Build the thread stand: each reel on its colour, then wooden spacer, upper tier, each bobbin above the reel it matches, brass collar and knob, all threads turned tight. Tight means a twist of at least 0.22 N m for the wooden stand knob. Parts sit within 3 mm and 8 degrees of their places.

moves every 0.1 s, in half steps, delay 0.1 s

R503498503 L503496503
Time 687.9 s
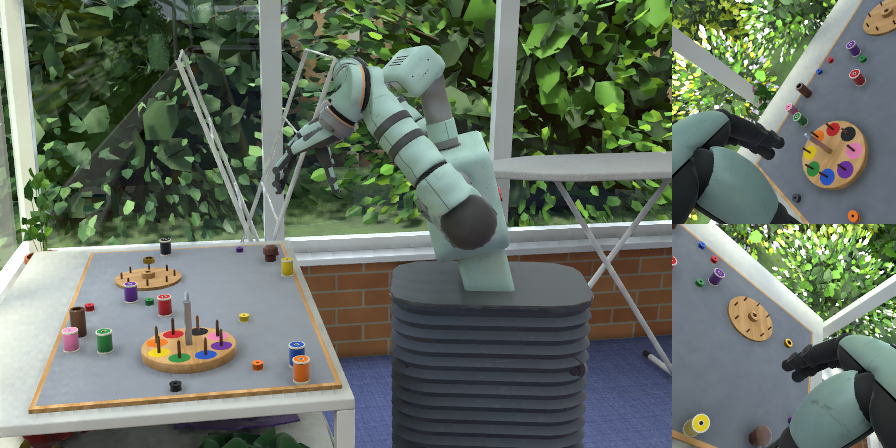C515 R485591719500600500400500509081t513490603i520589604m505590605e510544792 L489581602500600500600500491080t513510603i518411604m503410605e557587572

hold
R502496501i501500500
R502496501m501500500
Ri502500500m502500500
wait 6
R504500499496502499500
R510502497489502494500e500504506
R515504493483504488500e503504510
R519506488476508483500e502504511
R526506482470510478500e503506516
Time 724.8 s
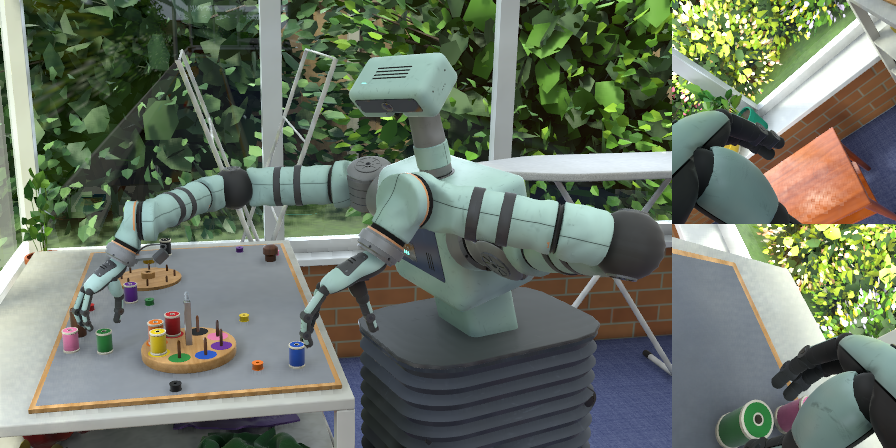C515 R392647606501600500423501436043t512512605i520567605m505567606e444598687 L505611510500600500591500542080t513510603i518411604m503410605e599578506

R501526503t500506500i500495500m500494499
R501516503
R501506503t500505500i500495500m500494500
Rt500505500i500495500
Rt500504500i500495500m500495500
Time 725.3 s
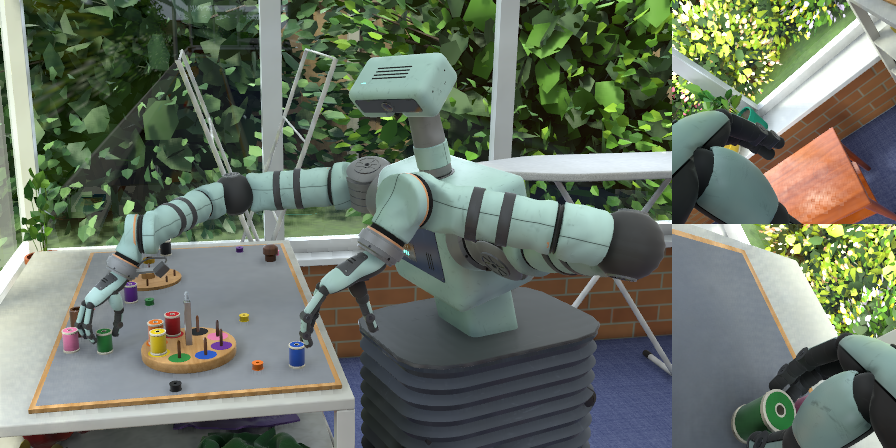C515 R392652606501600500423501436031t512518605i520561605m505560605e445602686 L505611510500600500591500542080t513510603i518411604m503410605e599578506

Rt500505500i500495500m500495500
Rt500505500i500495500m501495500
Rt500502500i500499500m500499500
R504494501t501507498i499498499m500498498
R504484501t501513496i499496498m500496497
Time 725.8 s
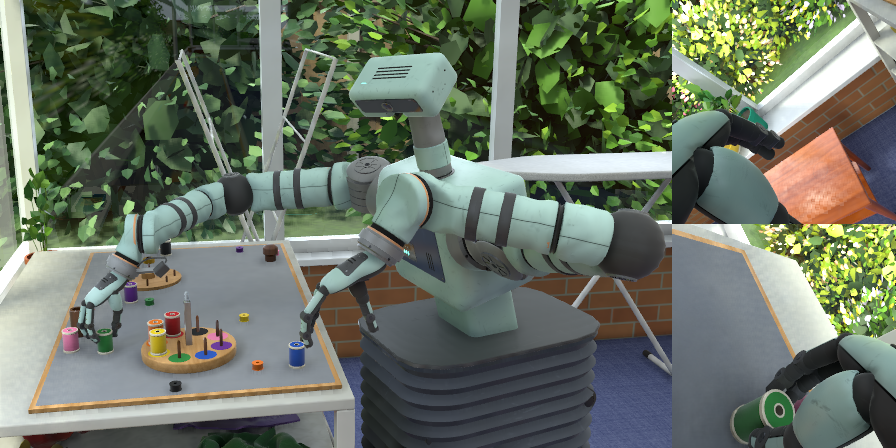C515 R392652606501600500423501436024t512520605i520557606m505556606e445602686 L505611510500600500591500542080t513510603i518411604m503410605e599578506

R504468501t502515495i499494498m500494497
R511444498t501513496
R524426492i499492499
R545426482t501512497m500493498e499458497
R562436476e499458496
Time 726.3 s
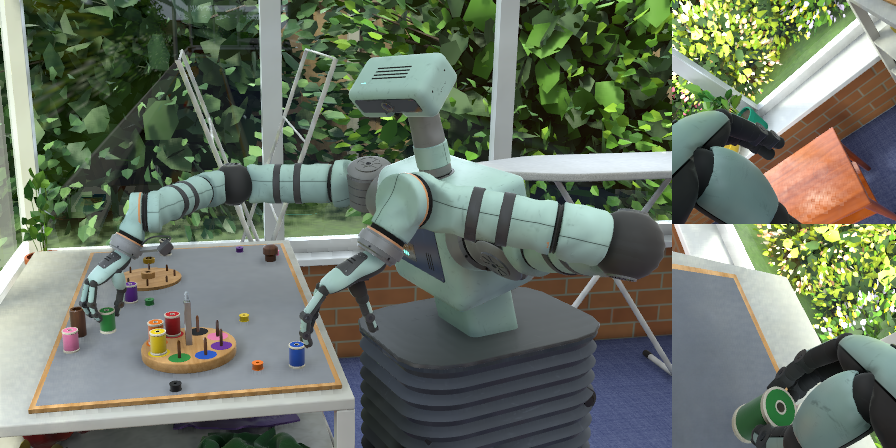C515 R396639604500600500423500436022t513523604i520558605m505557605e444596687 L505611510500600500591500542080t513510603i518411604m503410605e599578506

R575452470
R582466466
R587482466500500500500
R587496466
R582510466
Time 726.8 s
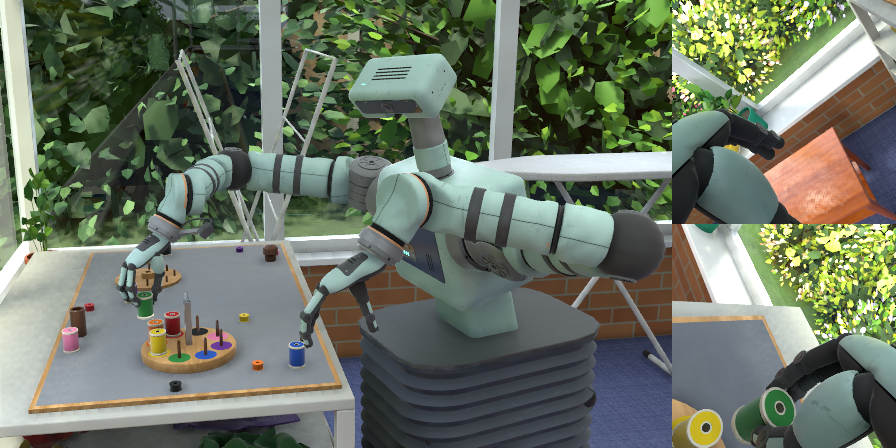C515 R418630595500600500423500436022t512522604i520557606m506556605e444587685 L505611510500600500591500542080t513510603i518411604m503410605e599578506

R572518471
R550522480
R526520492498500499500
R511512500
hold
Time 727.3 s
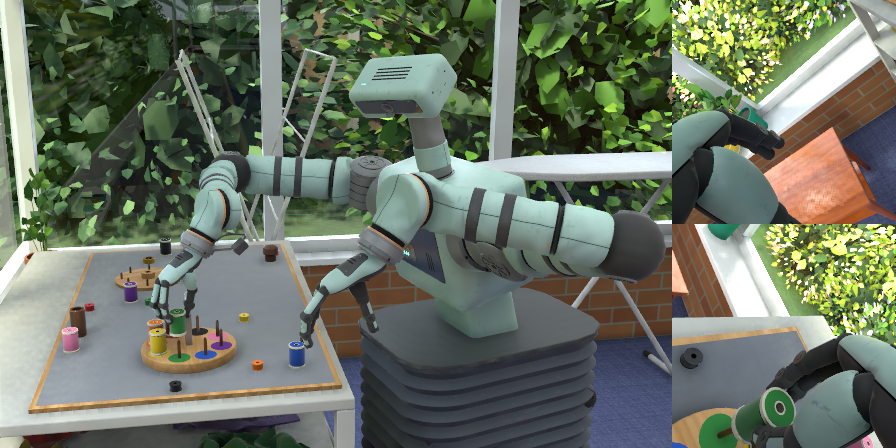C515 R432636588500600500423500436022t512522604i520557606m506556605e444588679 L505611510500600500591500542080t513510603i518411604m503410605e599578506

hold
hold
R499500504494500498500
R498504506491500497500
R500508506
R501512504
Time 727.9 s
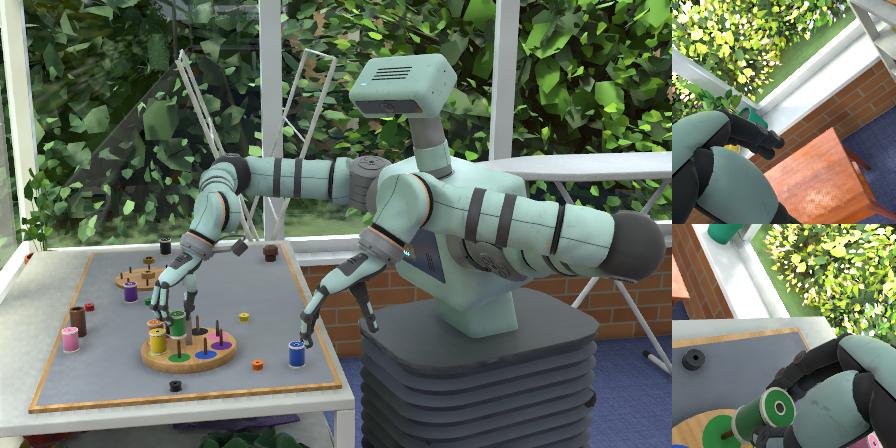C515 R431637589501600496423499436022t512522604i520557606m506556605e444590681 L505611510500600500591500542080t513510603i518411604m503410605e599578506

R501514503
R501516503
R501518503
R501518503
R501520503
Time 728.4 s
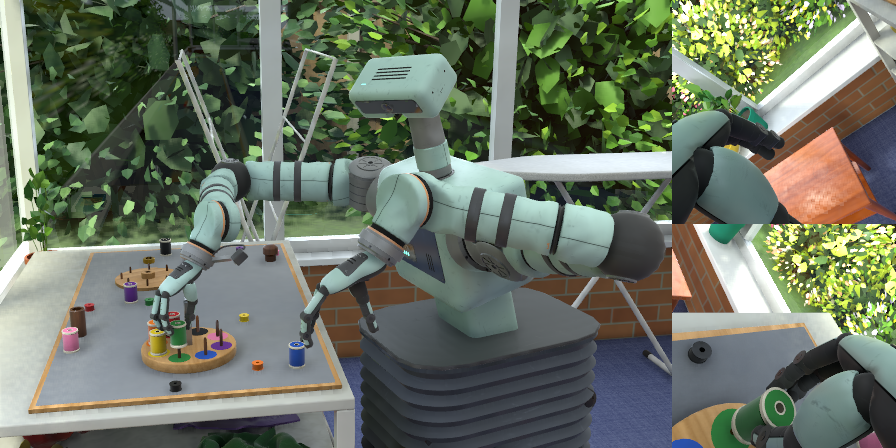C515 R431642589502600496423498436022t512522604i520557606m506556605e444593681 L505611510500600500591500542080t513510603i518411604m503410605e599578506

R501520503
R501514503
R501508503
R501504503
hold
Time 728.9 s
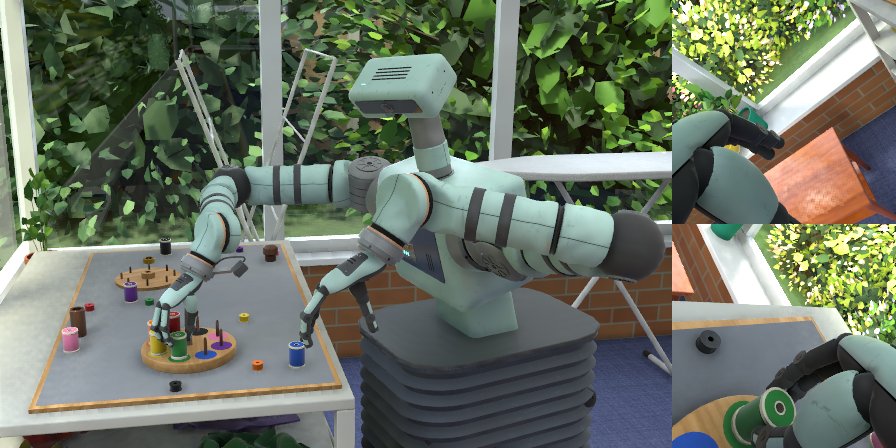C515 R431647589501600496423498436022t512522604i520557606m506556605e444596681 L505611510500600500591500542080t513510603i518411604m503410605e599578506

hold
hold
Rt501507499i500496499m500497499
R501494503t499500500i500499500m500499500
Rt500499500i500501500m500501500
Rt500499500i500502500m500502500
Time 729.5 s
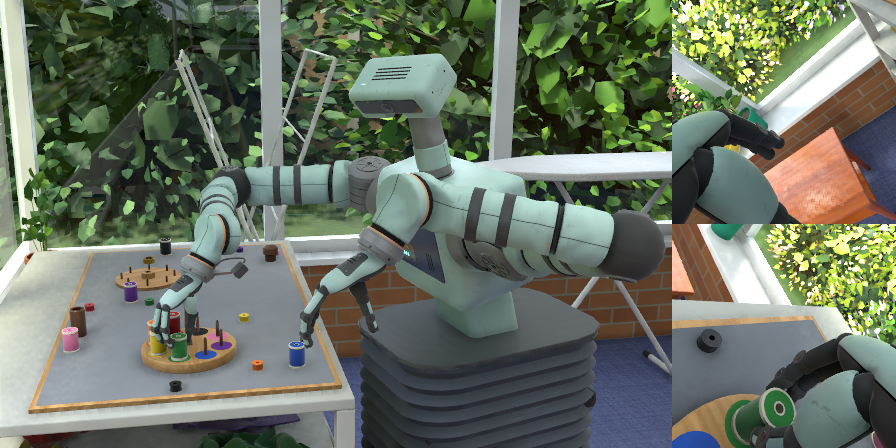C515 R431647589502600496423498436023t512521605i520557606m506556605e444597681 L505611510500600500591500542080t513510603i518411604m503410605e599578506

Rt500499500i500503500m500503500
R501496503t500498500i500503500m500503500
R501484503t501494500i500506500m500506500
R506470502500498500500
R530462505500488500500
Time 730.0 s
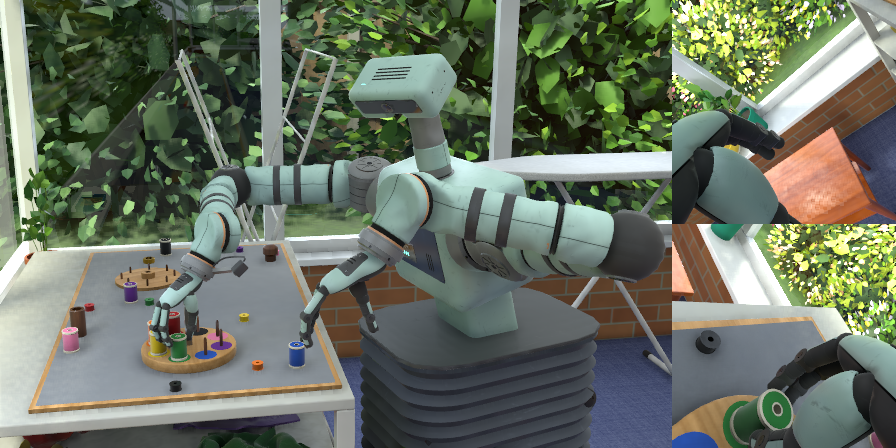C515 R431647589502600496423498436029t512519605i520560606m506560605e444596681 L505611510500600500591500542080t513510603i518411604m503410605e599578506

R557460506502476501500t500498500
R581470506502470501500
R595480507502470501500t500498500i500501500m500502500
R601488509502470501500t500497500i500502500m500503500
R604496508502472501500
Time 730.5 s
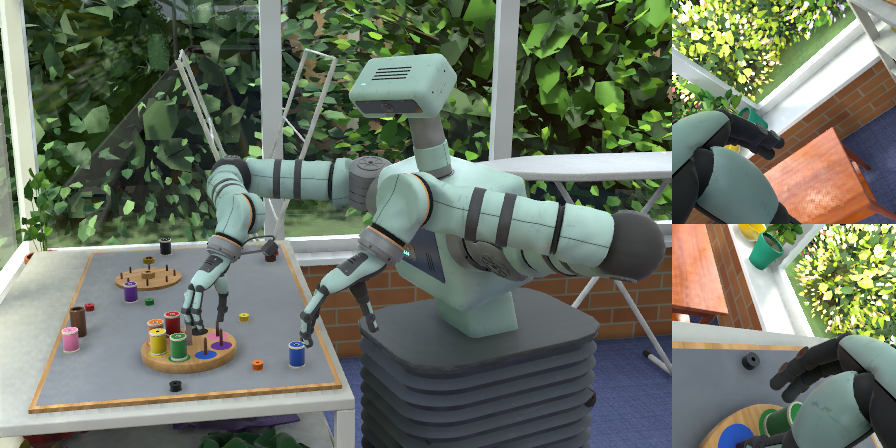C515 R448638590501600497438498422039t513514605i520565606m506565605e444591682 L505611510500600500591500542080t513510603i518411604m503410605e599578506

R604500508502472501500
R604504508503470499500e501498475
R597512508503470499500e500504470
R588518509502472501500
R559520507500478500500
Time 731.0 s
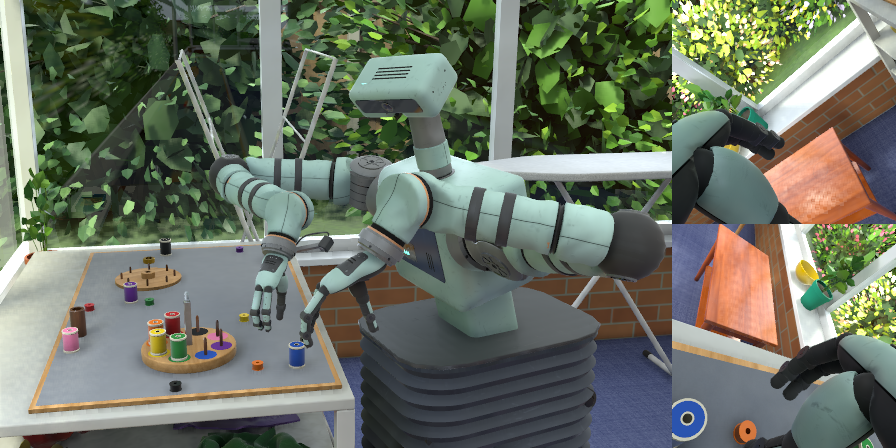C515 R476639591501600499462499408043t513511605i520567606m506567605e444590676 L505611510500600500591500542080t513510603i518411604m503410605e599578506

R529516502500484500500
R512508502
hold
R501498503
hold
R501500503
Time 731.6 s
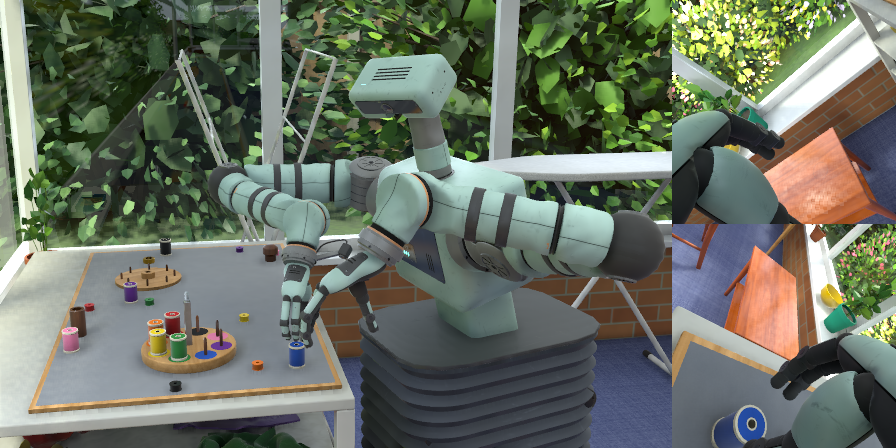C515 R485643592500600500474500404043t513511605i520567606m506567605e444594673 L505611510500600500591500542080t513510603i518411604m503410605e599578506

R499508504
R499518504
R499528504502500501500
R501532503t500504500i500497500m500497500
R501526503t500506500i500494500m500495500
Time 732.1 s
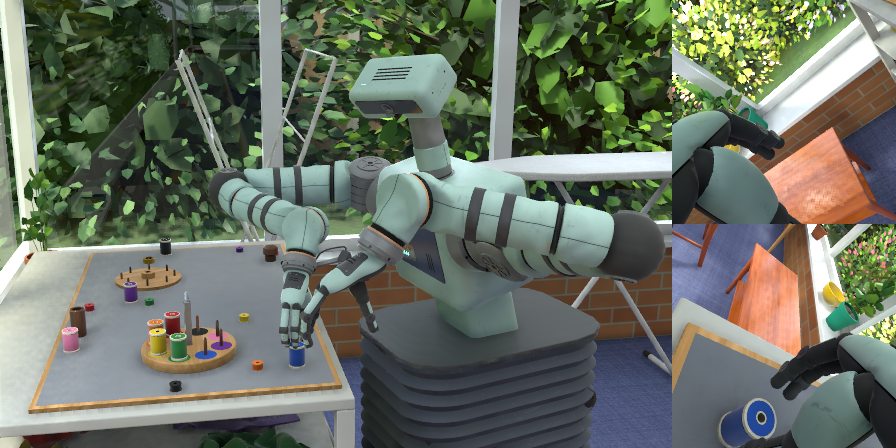C515 R484648592500600500474500404043t513511605i520567606m506567605e444597673 L505611510500600500591500542080t513510603i518411604m503410605e599578506

R501518503
Rt500505500i499493500m500495500
Rt500504500i499493500m500495500
Rt500504500i500493500m500495500
Rt500504500i500493500m500495500
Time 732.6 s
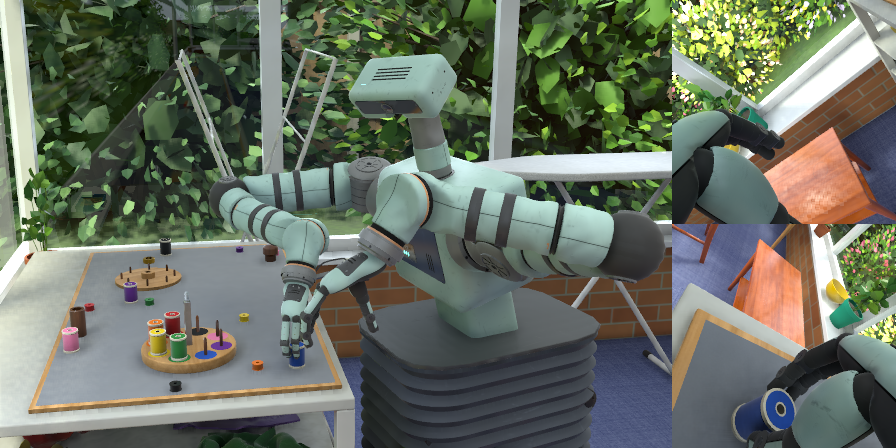C515 R484652592500600501474500404029t513518605i520558606m506561605e444601673 L505611510500600500591500542080t513510603i518411604m503410605e599578506

R501498503t500499500i500498499m500495500
Rm500495500
R501496503m500495500
R499484502t501505499i500497499m500500499
R493468502t501511498i499495499m500499499
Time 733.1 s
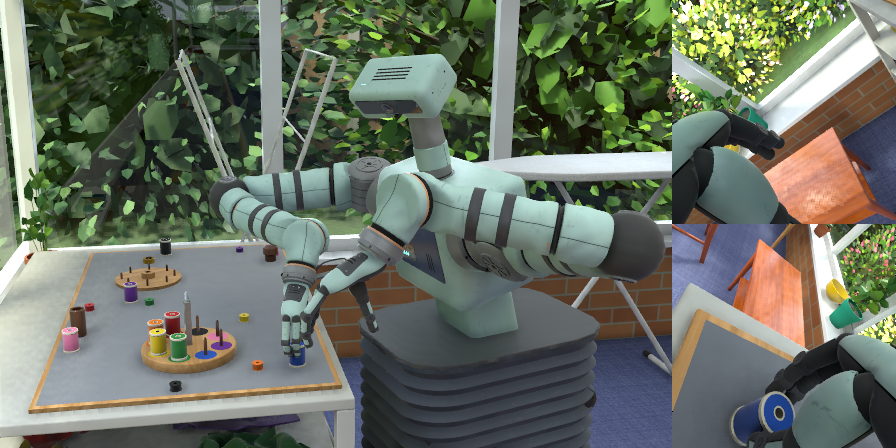C515 R484652592500600501474500404025t512517605i520555605m506554606e444601673 L505611510500600500591500542080t513510603i518411604m503410605e599578506

R470454502
R444446503t500511498i499494499m500497499
R425446502498500499500m499496499
R414454503t501511498i499493498m499495498
R408462503t502512497i499492498
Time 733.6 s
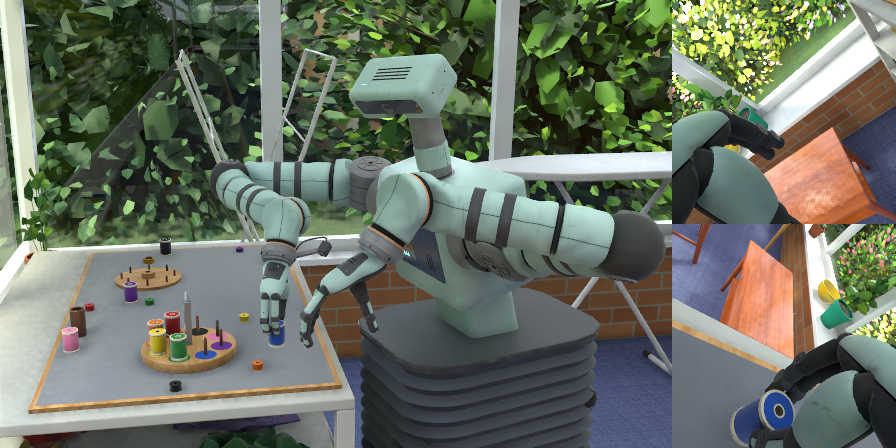C515 R473641592500600500474500404023t512520604i520555606m506555605e444592681 L505611510500600500591500542080t513510603i518411604m503410605e599578506

R406468502500500500500t502514497i499491498m500495498
R408478501
R416490502i499491497
R441502504
R467510503
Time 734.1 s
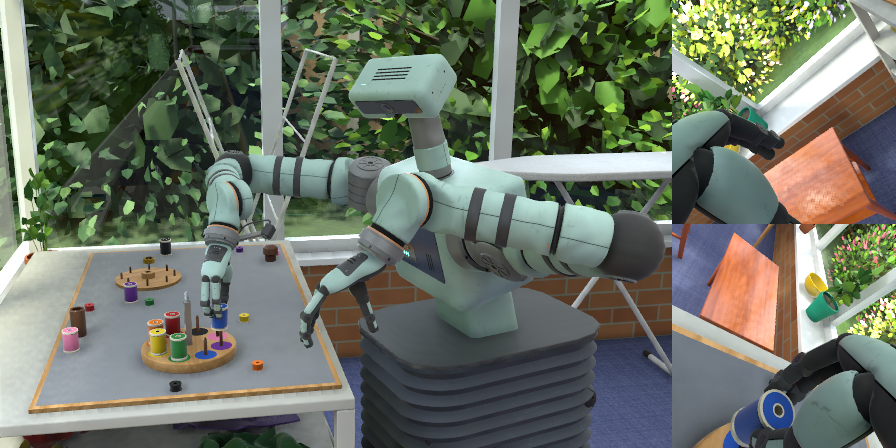C515 R447634592501600500474500403022t512520604i520554606m505554605e444590688 L505611510500600500591500542080t513510603i518411604m503410605e599578506

R487508502
hold
hold
R502500501497500497500
R500506500496500494500
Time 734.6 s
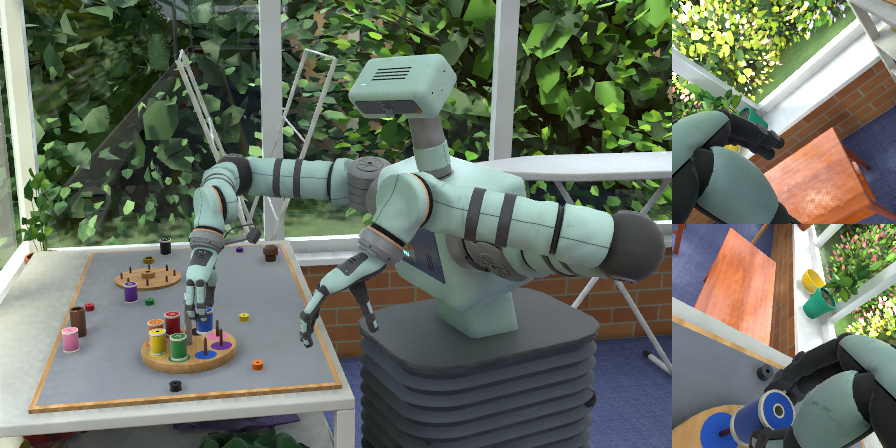C515 R443636592501600500474500403022t512520604i521554605m505554605e444592689 L505611510500600500591500542080t513510603i518411604m503410605e599578506

R498510499498500495500
R499512502
R503514503
R503514503
R501516503
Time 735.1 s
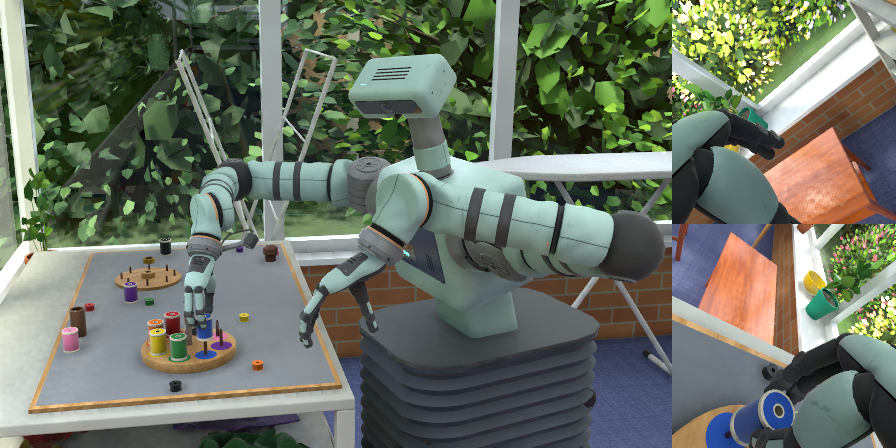C515 R442639592504600498474499403022t512520604i521554605m505554605e444594689 L505611510500600500591500542080t513510603i518411604m503410605e599578506

R501520503
R501520503
R501518503
R501516503
R502510501
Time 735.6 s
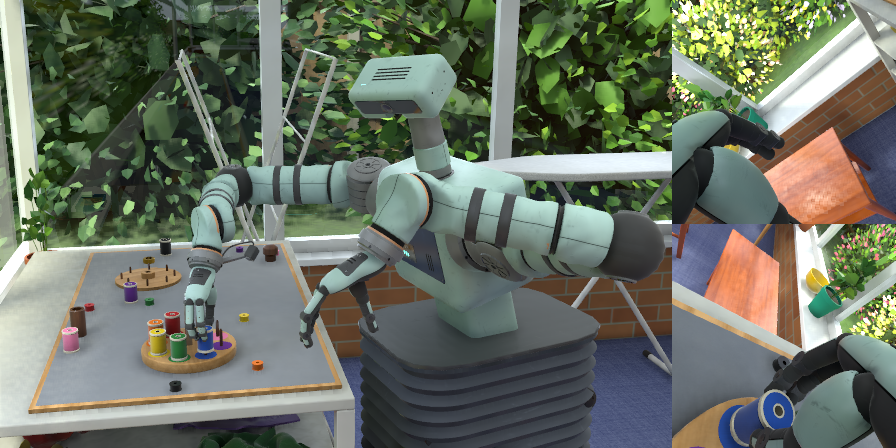C515 R442646592504600498474499403022t512520604i521554605m505554605e444598689 L505611510500600500591500542080t513510603i518411604m503410605e599578506

hold
R501498503t503514497i498491497
R501498503
hold
Rt502511498i499493498m500497499
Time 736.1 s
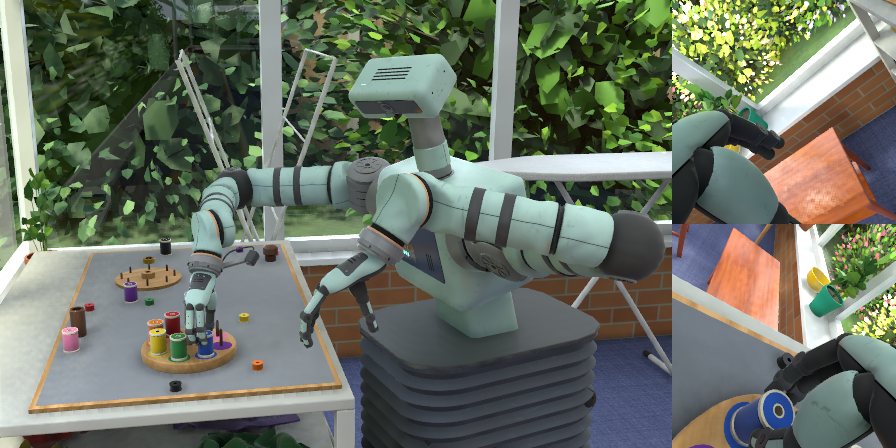C515 R442647592504600498474499403022t512520605i520554605m505554605e444599689 L505611510500600500591500542080t513510603i518411604m503410605e599578506

R501496503t500504500i500498500m500499500
Rt500499500i500501500m500501500
R501496503t500499500i500501500m500502500
Rt500498500i500502500m500502500
Rt500498500i500502500m500503500
R501494503t500495500i500507500m500506500
R501482503i500508500m500508500
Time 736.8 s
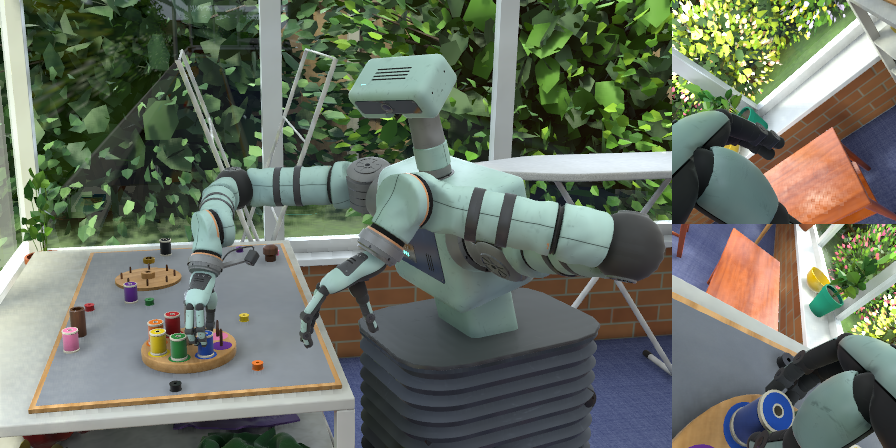C515 R442647592504600498474499403028t512517605i521557606m505557605e444599689 L505611510500600500591500542080t513510603i518411604m503410605e599578506

R501466503t500497499
R497440509
R489418519502502501500t501500500i499501500
R477416539m500501500
R464426557500502500500t501498500i500502499m500503500
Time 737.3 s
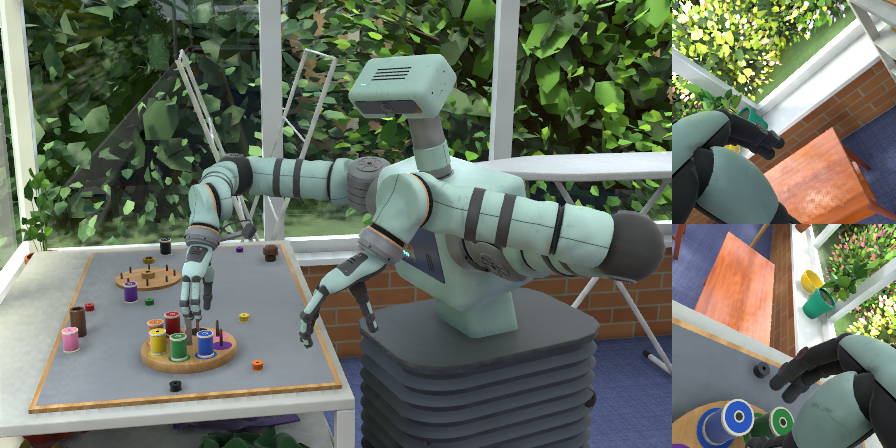C515 R440633595503600499473500404039t512513604i520565606m505564605e445592691 L505611510500600500591500542080t513510603i518411604m503410605e599578506

R455444571499502502500t500498500i500503500
R447462581
R443478586502502501500
R443486586502504501500
R443496586
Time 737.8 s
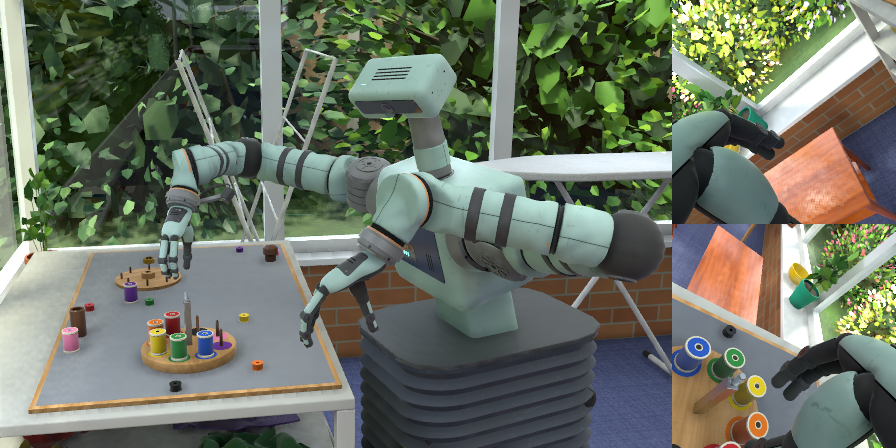C515 R426622615503600499471500404043t513512604i520568606m505567605e450585707 L505611510500600500591500542080t513510603i518411604m503410605e599578506

R443502586500502500500
R443508586501502503500
R443512586501502503500
R444516584502504501500
R447520583e515502523
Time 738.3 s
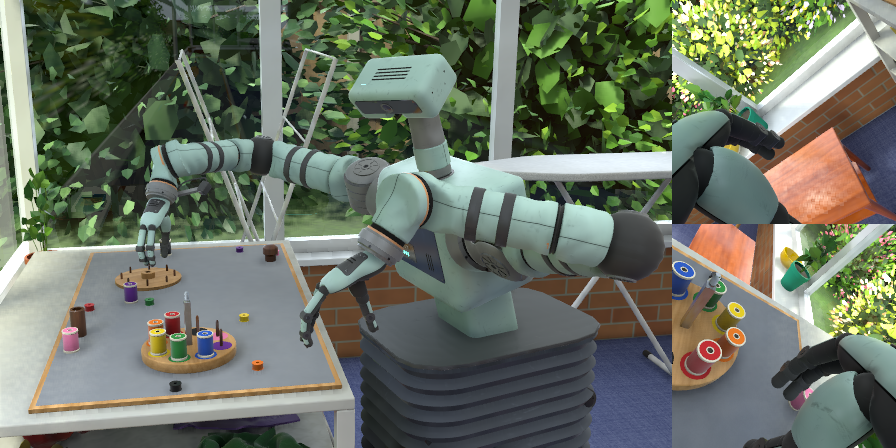C515 R412623637501600499470499405044t513511604i520568606m505567605e456586721 L505611510500600500591500542080t513510603i518411604m503410605e599578506

R447524583
R447528583501502503500
R447532581501504503500
R448536579
R452542574501502503500
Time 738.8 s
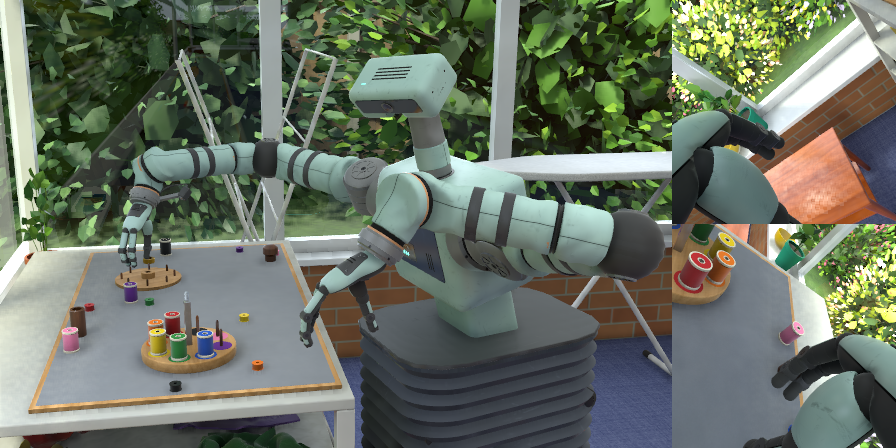C515 R395632662501600499467500406044t513511604i520568606m505567605e460589726 L505611510500600500591500542080t513510603i518411604m503410605e599578506

R458544563501502503500
R472538543
R487530523502502501500
R497514509
hold
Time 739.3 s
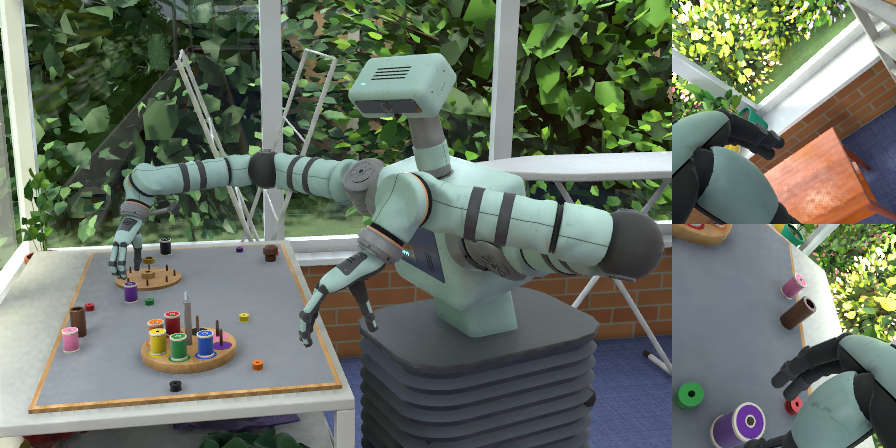C515 R386643675501600500465500406044t513511604i520568606m505567605e459595725 L505611510500600500591500542080t513510603i518411604m503410605e599578506

hold
hold
hold
R503498499
R503496497
hold
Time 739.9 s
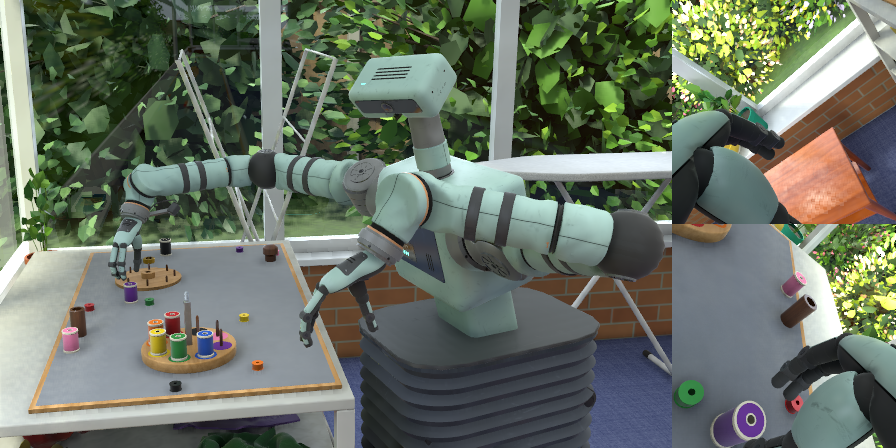C515 R386644674500600500465500406044t513511604i520568606m505567605e459595725 L505611510500600500591500542080t513510603i518411604m503410605e599578506

hold
hold
R504508501
R504520501499500502500
R502528501
R502530501t500503500i500497500m500497500
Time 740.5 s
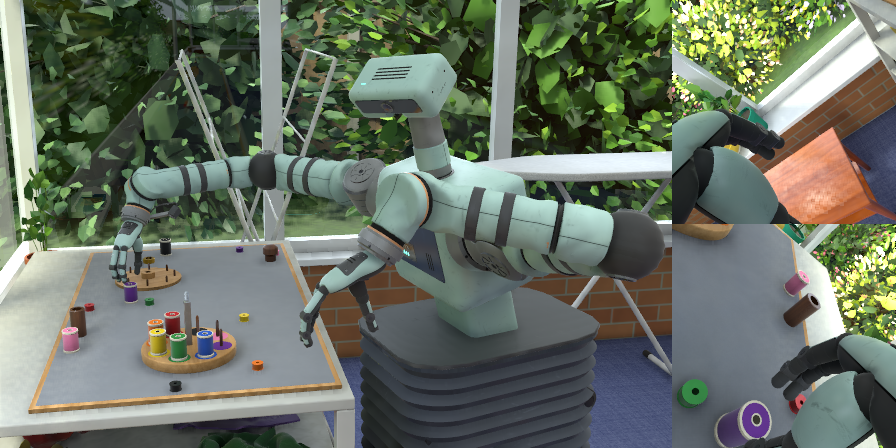C515 R386646674500600500465500406044t513511604i520568606m505567605e459596726 L505611510500600500591500542080t513510603i518411604m503410605e599578506

R502526501t500506500i500495500m500495500
R502516501i500495500
R502506501t500505500i500494500m500495500
Rt500504500i500494500m500495500
Rt500504500i500494500m500495500
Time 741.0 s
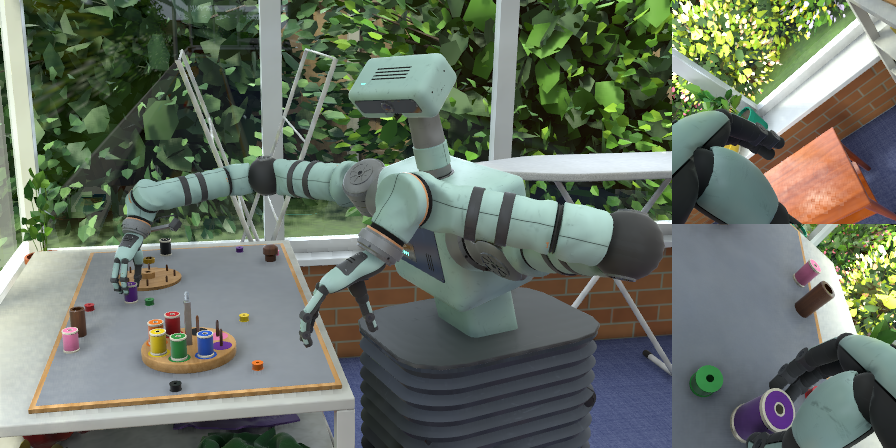C515 R386652674500600500465500406034t513516604i520563606m505563605e459599725 L505611510500600500591500542080t513510603i518411604m503410605e599578506

Rt500504500i500493500m500495500
Rt500504500i500493500m500495500
Rt500499500i500499499m500495500
R503494499m500495500
R504480499500498500500t500505499i499495499m500499500e497488497
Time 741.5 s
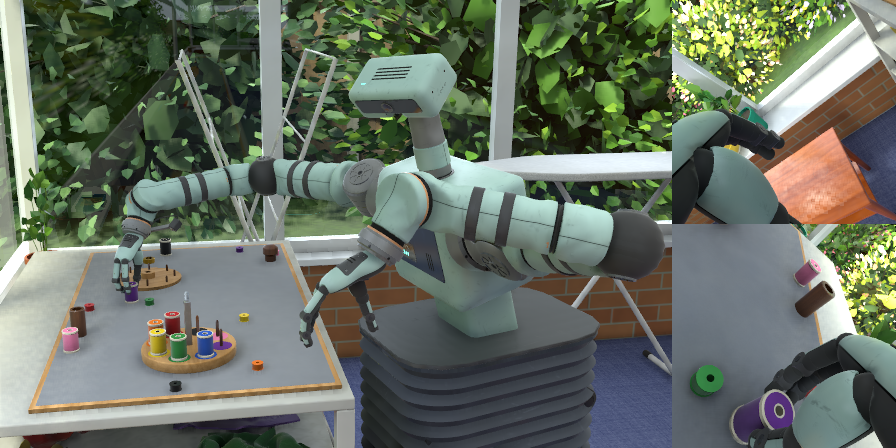C515 R386652674500600500465500406024t513519605i520555606m505555605e459599725 L505611510500600500591500542080t513510603i518411604m503410605e599578506

R508462496500496500500t501512498i499492499m500499499
R519436482500490500500i499493499
R533420463500484500500m500497498
R546422449500480500500t501512497i499492498m500496498
R557432438500478500500t502513497
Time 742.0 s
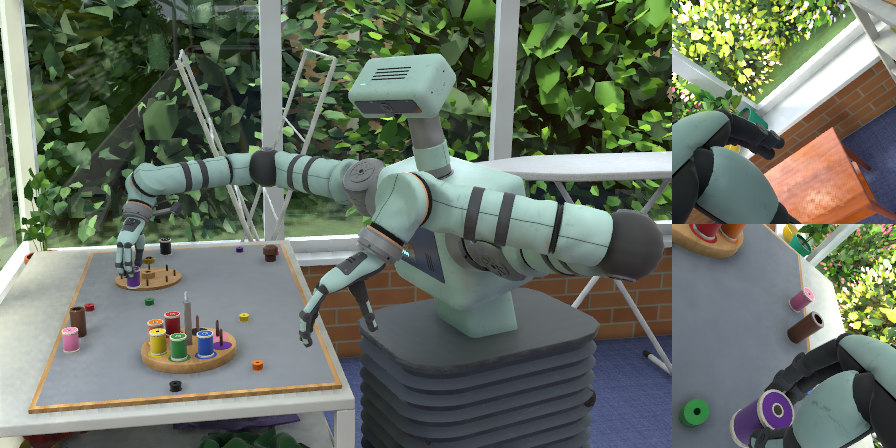C515 R390640670499600500472500404023t512520605i520555606m505555605e459593726 L505610510500600500591500542080t513510603i518411604m503410605e599578506

R563442431498480499500t502515496i499491497m500495498
R566450428499480497500i498490497
R568456425501478498500e488486481
R569462421500478500500e484490475
R571470421498478499500e482494472
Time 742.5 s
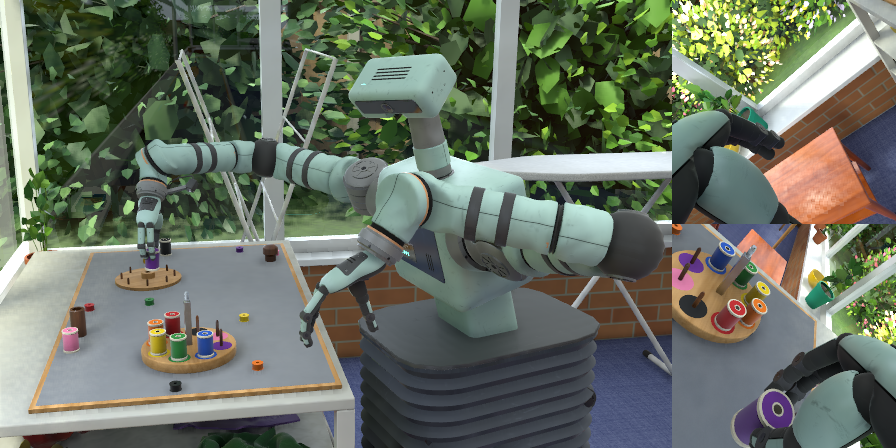C515 R407625650499600500492500400022t512520604i520555606m506554605e458587724 L505611510500600500591500542080t513510603i518411604m503410605e599578506

R571474421499478497500
R572480420499478497500
R572488418498478499500
R572494420498478499500
R573502422500478500500
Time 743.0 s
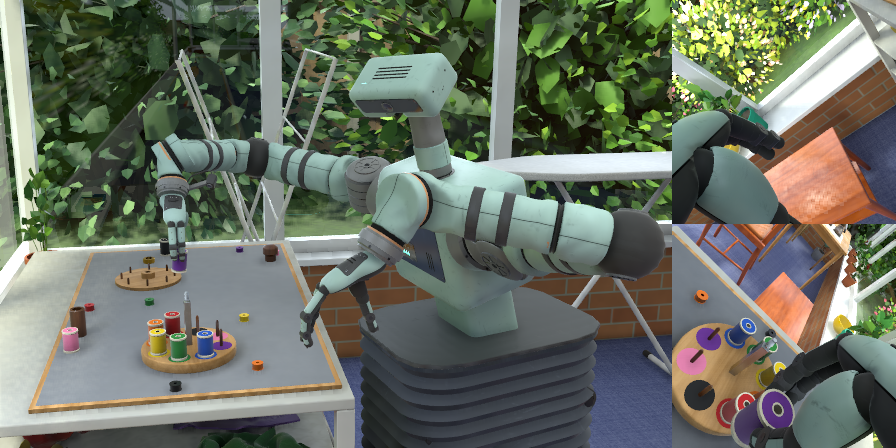C515 R426619628500600500514500401022t512520604i520555606m506554605e453587715 L505611510500600500591500542080t513510603i518411604m503410605e599578506

R573512422500478500500
R568526425498476499500
R557546436498478499500e481530442
R546562451498480499500e485536452
R529556474498486499500
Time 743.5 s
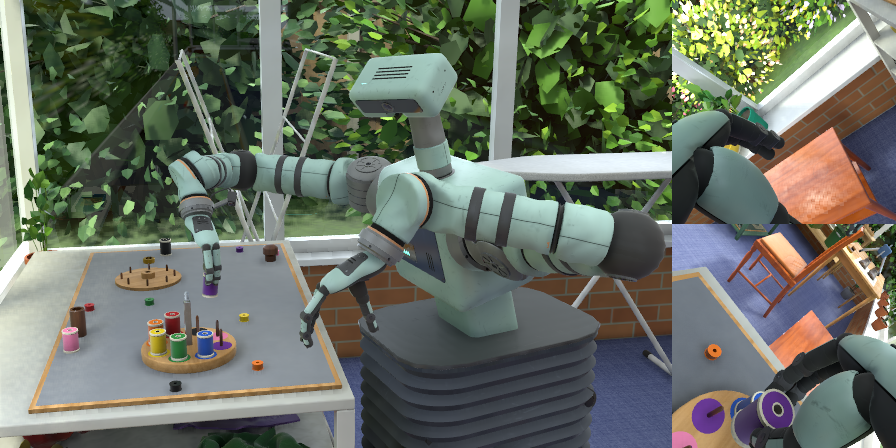C515 R445626606500600500535500406022t512520604i520555606m506554605e446592699 L505611510500600500591500542080t513510603i518411604m503410605e599578506

R512540491498492499500
R504518499500496500500
hold
hold
hold
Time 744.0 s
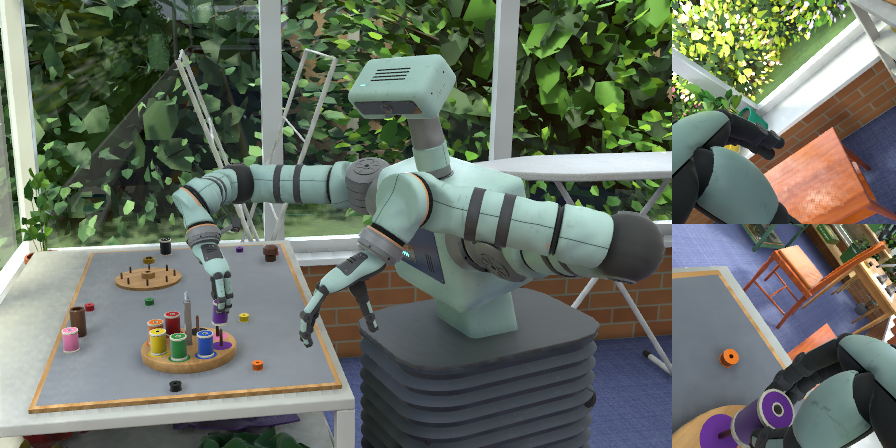C515 R448636602500600500542500409022t512520604i520555606m506554605e445597694 L505610510500600500591500542080t513510603i518411604m503410605e599579506

hold
hold
R501498504
hold
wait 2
R499498502500500494500
